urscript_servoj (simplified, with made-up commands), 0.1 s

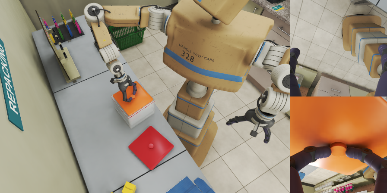R joints 107 59 -125 124 -52 7 -36, 301 -268 969, -3 34 -94, -99 -13 -1, 21, tips 0 -19 131, 0 18 131. L joints 146 44 -123 128 -73 35 -102, 300 297 1152, 0 0 -100, 0 -100 0, 126, tips 0 75 146, 0 -74 147. Torso joints 587. Base. Camera 785 151 1925, -45 -32 -83, -53 85 -4
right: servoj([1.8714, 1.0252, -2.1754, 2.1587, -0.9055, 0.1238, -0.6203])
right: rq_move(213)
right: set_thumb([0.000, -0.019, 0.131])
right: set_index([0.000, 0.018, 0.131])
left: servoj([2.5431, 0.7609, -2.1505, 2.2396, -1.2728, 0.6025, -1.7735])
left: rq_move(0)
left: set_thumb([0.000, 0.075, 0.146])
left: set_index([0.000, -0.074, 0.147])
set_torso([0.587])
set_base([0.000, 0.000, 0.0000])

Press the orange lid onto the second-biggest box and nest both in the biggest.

right: servoj([1.8427, 1.0235, -2.1801, 2.1472, -0.8865, 0.1012, -0.6375])
right: rq_move(243)
right: set_thumb([0.000, 0.005, 0.112])
right: set_index([0.000, -0.016, 0.103])
left: servoj([2.5444, 0.7618, -2.1501, 2.2406, -1.2736, 0.6039, -1.7731])
set_base([0.000, 0.000, 0.0001])
